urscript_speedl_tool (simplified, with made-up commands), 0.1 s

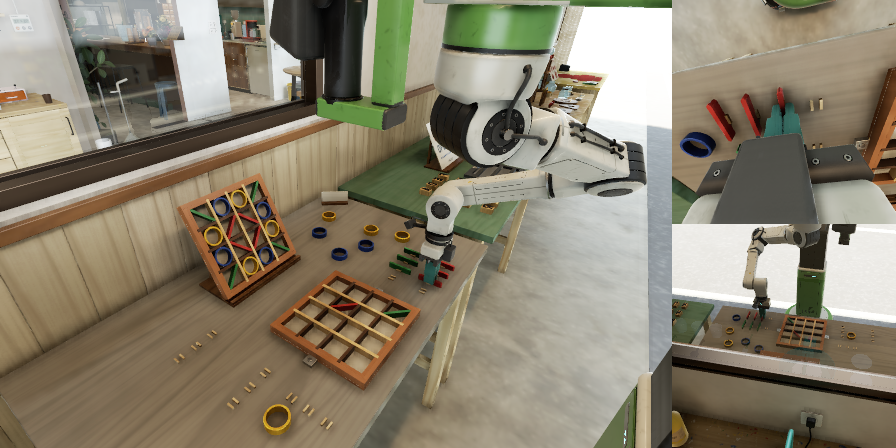R 269 631 789, 0 100 0, -59 0 -81, 6. Base. Camera 650, 1 51 86, 100 -2 0

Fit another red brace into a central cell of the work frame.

speedl(in_tool([-0.001, 0.000, -0.131, 0.00, 0.00, 0.00]), a=5)
rq_move(255)
set_base([0.000, 0.000, 0.00])
